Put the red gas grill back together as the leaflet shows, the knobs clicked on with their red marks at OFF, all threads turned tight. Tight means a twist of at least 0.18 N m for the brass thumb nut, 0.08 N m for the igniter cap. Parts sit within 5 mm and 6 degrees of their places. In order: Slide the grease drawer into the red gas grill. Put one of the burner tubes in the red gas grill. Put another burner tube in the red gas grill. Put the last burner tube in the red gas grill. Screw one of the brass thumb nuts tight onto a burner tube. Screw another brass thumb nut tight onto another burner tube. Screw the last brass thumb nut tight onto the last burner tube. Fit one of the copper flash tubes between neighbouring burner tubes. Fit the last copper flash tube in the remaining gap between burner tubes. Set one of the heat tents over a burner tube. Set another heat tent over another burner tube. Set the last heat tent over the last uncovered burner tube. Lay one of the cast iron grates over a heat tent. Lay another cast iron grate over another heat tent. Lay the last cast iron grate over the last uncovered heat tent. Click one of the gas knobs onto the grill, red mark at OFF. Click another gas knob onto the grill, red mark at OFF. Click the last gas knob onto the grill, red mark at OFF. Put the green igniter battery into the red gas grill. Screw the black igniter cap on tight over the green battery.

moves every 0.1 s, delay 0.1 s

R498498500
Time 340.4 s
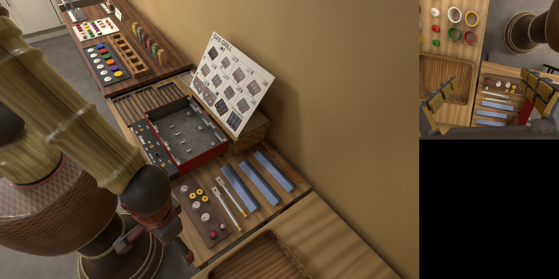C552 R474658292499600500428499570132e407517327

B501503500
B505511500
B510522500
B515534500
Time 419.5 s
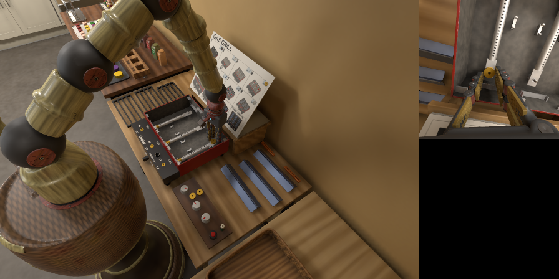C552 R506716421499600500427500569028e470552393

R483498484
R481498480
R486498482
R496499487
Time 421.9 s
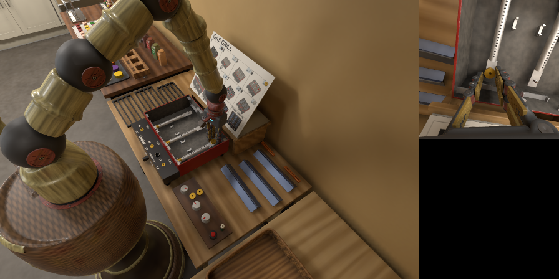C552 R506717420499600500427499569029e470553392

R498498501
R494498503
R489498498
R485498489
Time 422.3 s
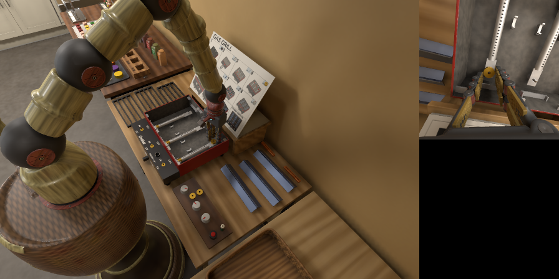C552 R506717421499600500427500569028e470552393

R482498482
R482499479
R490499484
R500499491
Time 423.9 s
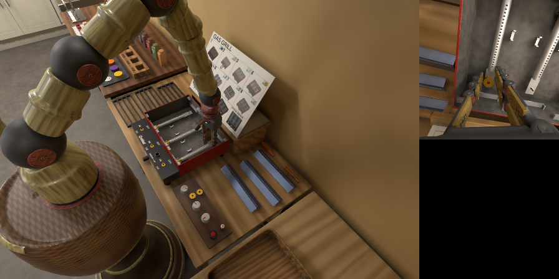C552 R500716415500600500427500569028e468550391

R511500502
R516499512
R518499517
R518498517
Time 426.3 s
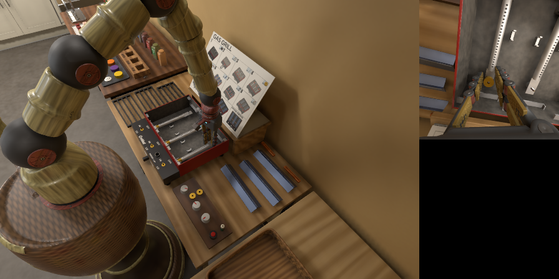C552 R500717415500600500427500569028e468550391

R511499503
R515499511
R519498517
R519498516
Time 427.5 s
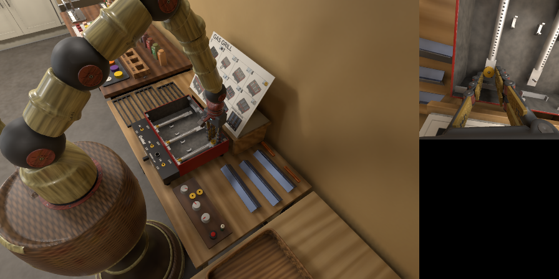C552 R506717421499600500427500569028e470553392

R480499481
R481499479
R490499483
R501498491
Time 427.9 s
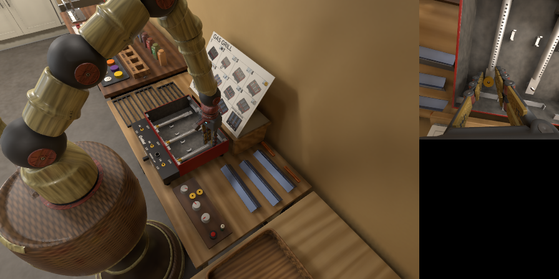C552 R500717415500600500427500568028e468550391

R510499502
R515499512
R519499518
R521498520501499498500
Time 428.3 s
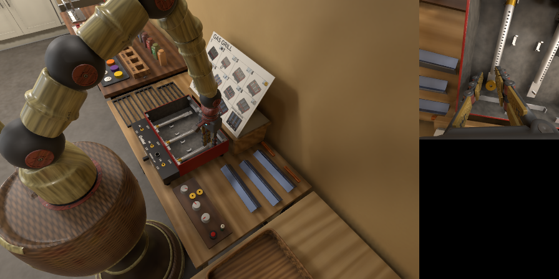C552 R501717414498600499427499568029e469551390

R509499510501491499500
R499499501501482499500
R494499496500470499500
R495499496500464499485
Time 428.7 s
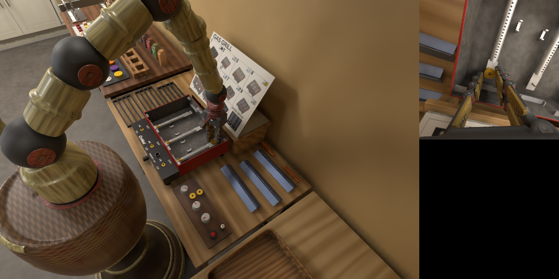C552 R506717420499600500419499559028e470553392

R498498499500473499500
R500499500500488499500
hold
hold
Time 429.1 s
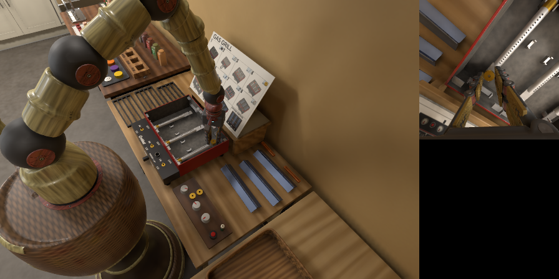C552 R505717419500600500404500528025e469552392

R499499499
hold
hold
R499499499501502501500
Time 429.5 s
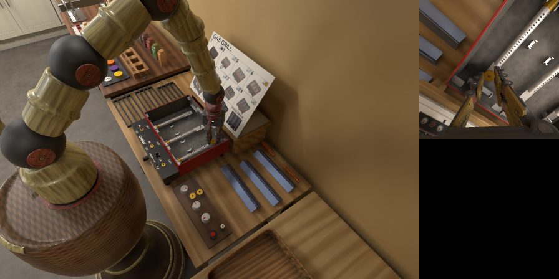C552 R505717419500600499404500528023e469552392

R499499499501511501500
R499499499500523501500
R499499499500533500500
R499499499500537500500
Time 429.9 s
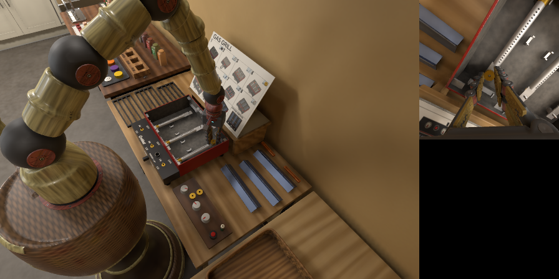C552 R505717419500600500409500541023e469552392

R499499500501536500500
R499499500501531500500
R500499500501520500500
R500499500500509500500
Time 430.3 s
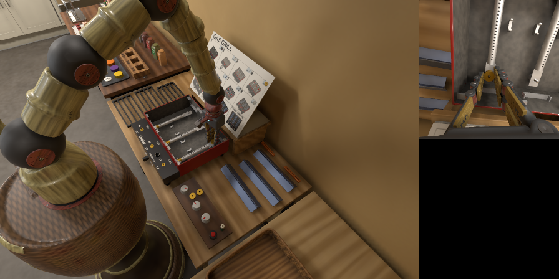C552 R505717419500600500436500577023e469553392

hold
hold
hold
R501499500500511500500
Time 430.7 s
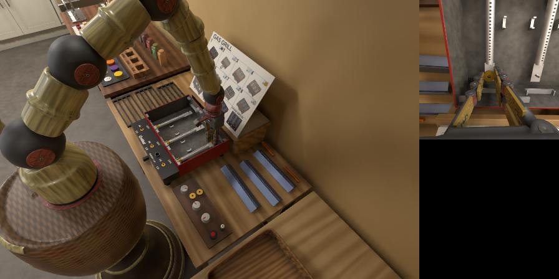C552 R504717419500600500442500581023e469553392

R501499500500519500500
R501499500501516500500
R501499500501508499500
hold
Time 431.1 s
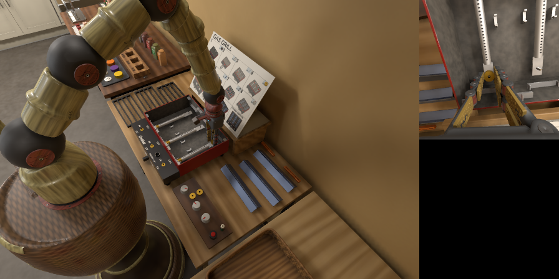C552 R504717419499600500456500590023e469553392

hold
hold
R501498500500502500510
R501498500500502500508
hold
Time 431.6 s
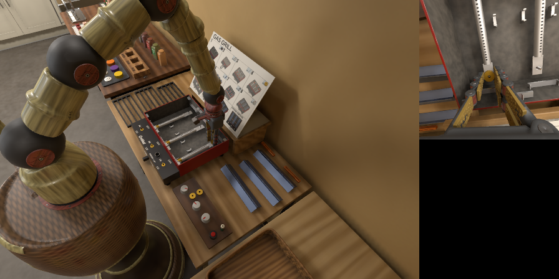C552 R504717419499600500457500590023e469553392

hold
hold
hold
hold
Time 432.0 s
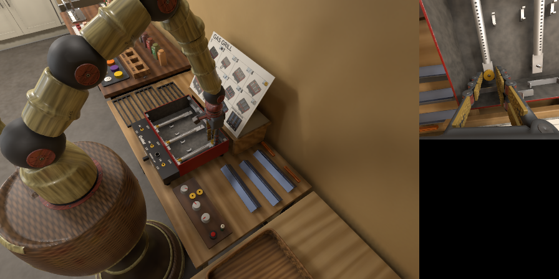C552 R505717420499600500458500591031e469553392

hold
hold
hold
R499498499
hold
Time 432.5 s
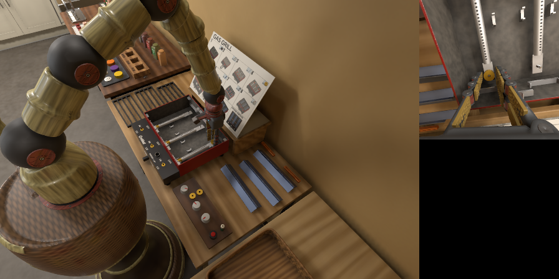C552 R505717419500600500458500591031e469553392

hold
R499489499
R499478498
R498463494
R495457486500499500509
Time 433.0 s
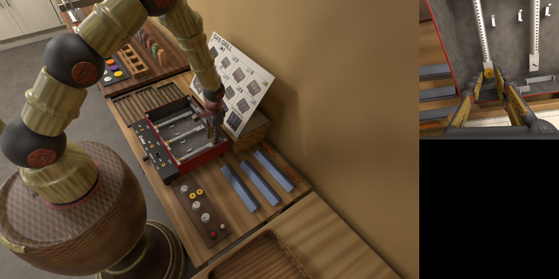C552 R505712419500600500458500591031e468549391

R493460474500498500500
R489470461500497500500
R485482446500495501500
R483490436500492500500
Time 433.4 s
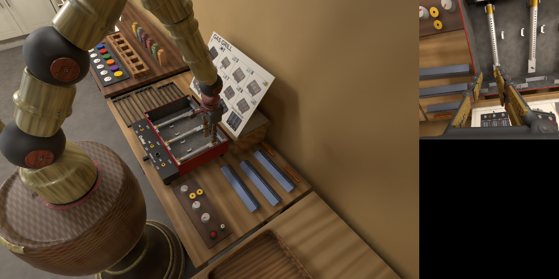C552 R501698408500600501455500590034e462537381

R481497429499490500500
R480500429499490500500
R480505431499490500500
R482511437499491500500
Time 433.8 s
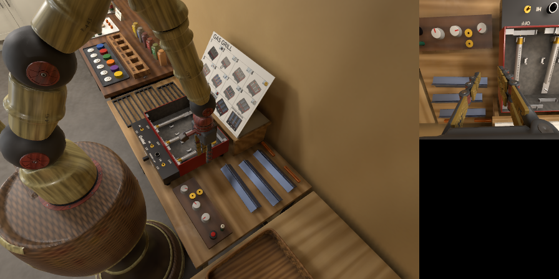C552 R495697381500600501444499583040e461530366

R485521448499493500500
R489530462499495500500
R493539477
R496542489499498500500
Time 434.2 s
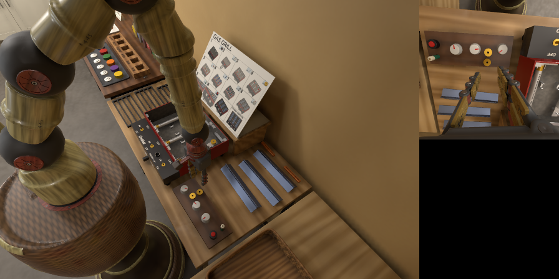C552 R489706361500600501437499578040e468533355

R497535496
R497523499
R497510499
R497503499
